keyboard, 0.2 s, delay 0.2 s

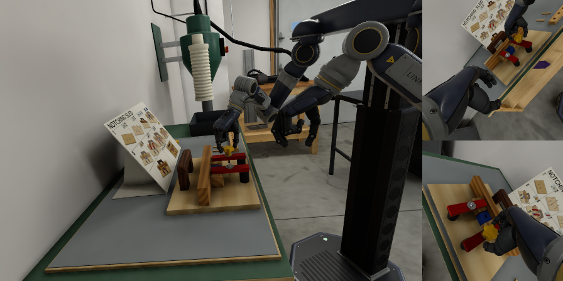R 30 299 752, 0 100 0, -84 0 -54, 30, tips 15 16 124, 15 78 125, 6 43 71, -10 40 63, -22 40 57. L 188 202 504, 0 100 0, 94 0 -34, 38, tips 15 -20 124, 24 -73 125, 7 -73 125, -10 -40 66, -21 -39 60. Base. Camera 417, -4 33 94, 99 11 0

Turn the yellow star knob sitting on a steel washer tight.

R> a1 q13 x9 thumb 0 2 0 index 0 3 0
